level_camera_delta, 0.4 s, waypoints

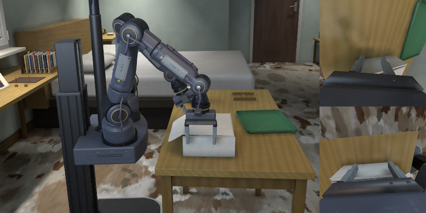R 139 564 1356, 0 100 0, -99 0 12, 90. L 147 574 1709, 46 89 -8, 88 -46 -7, 50. Base. Camera 643, -1 30 96, 100 4 0

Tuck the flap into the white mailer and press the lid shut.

R498416485500500500500 L485483515470483536529 B500500500
